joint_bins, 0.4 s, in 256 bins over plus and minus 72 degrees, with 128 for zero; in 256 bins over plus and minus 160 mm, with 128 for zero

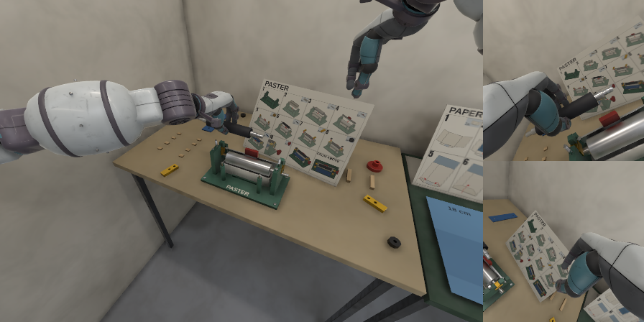R joints 123 49 -69 106 68 -90 53, 775 -201 1166, -1 0 -100, 100 -1 -1, 15, tips 21 33 153, 23 83 155, 9 54 93. L joints 110 55 -84 114 35 -49 60, 821 142 998, 39 -13 -91, -87 28 -41, 27, tips 21 -35 153, 34 -82 155, 9 -83 154. Torso joints 398. Base. Head 8 41. Camera 232 12 1356, 75 11 -66, 14 -99 0

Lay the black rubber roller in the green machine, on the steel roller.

128 128 128 128 128 128 128 33 128 128 128 128 128 128 128 128 128 119 122 130 141 102 117 147 27 129 127 128 128 128 128 128 128 128 127 128 128 128 128 128
